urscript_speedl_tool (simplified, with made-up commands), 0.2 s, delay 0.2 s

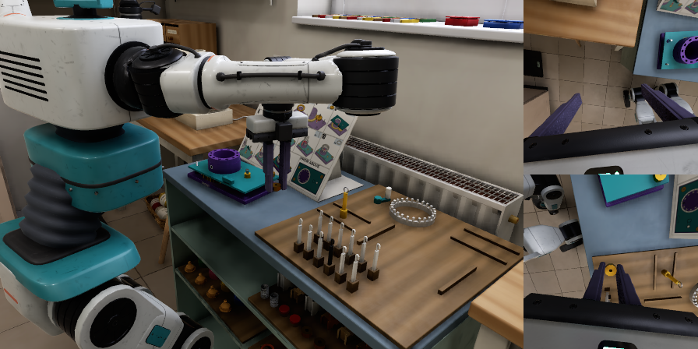R 38 397 823, 1 100 -1, 93 0 37, 24. L -389 230 1255, 0 100 0, 79 0 -61, 128. Base. Camera 1236, 1 41 91, 100 -1 0

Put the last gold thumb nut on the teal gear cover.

right: speedl(in_tool([0.229, 0.026, 0.004, -0.02, 0.01, -1.80]), a=5)
right: rq_move(235)
left: speedl(in_tool([0.000, 0.000, 0.000, 0.00, 0.00, 0.00]), a=5)
left: rq_move(0)
set_base([0.000, 0.000, 0.00])
